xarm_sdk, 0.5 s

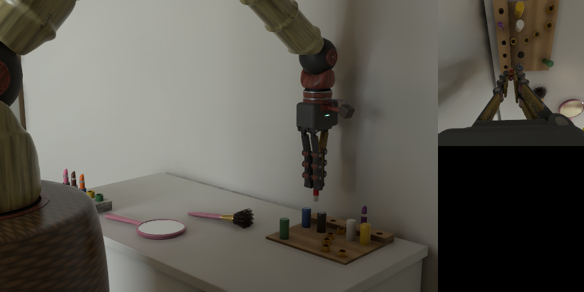R 771 -47 112, 1 -1 -100, -100 0 -1, 10. Base. Camera -308 -874 477, 67 71 -21, 73 -69 -1
arm.set_servo_cartesian([771.1, -47.2, 112.2, -179.4, -0.5, -89.8])
arm.set_gripper_position(66)
base.move(0.0, 0.0, 0.0)

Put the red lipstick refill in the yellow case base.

arm.set_servo_cartesian([697.9, 82.1, 116.2, -179.7, -0.5, -89.7])
arm.set_gripper_position(47)
base.move(-0.1, 0.0, 0.0)
